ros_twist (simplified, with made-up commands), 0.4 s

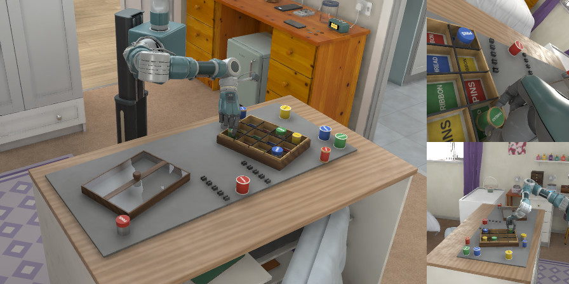R 484 -187 1010, 0 -1 -100, 54 -84 1, 16, tips 15 25 124, 16 67 125, 7 45 63, -10 43 56, -22 42 51. Base. Camera 1087 -1645 1913, -36 78 -52, 90 44 4

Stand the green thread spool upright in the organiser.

twist: {linear: {x: 0.001, y: 0.000, z: -0.004}, angular: {x: 0.00, y: 0.00, z: 0.00}}
gripper: {position: 0.020}
thumb: {thumb_x: -0.003, thumb_y: -0.042, thumb_z: 0.009}
index: {index_x: -0.005, index_y: 0.039, index_z: 0.010}
middle: {middle_x: 0.000, middle_y: 0.000, middle_z: 0.000}
ring: {ring_x: 0.000, ring_y: 0.000, ring_z: 0.000}
little: {little_x: 0.000, little_y: 0.000, little_z: 0.000}
cmd_vel: {linear: {x: 0.000, y: 0.000}, angular: {z: 0.000}}
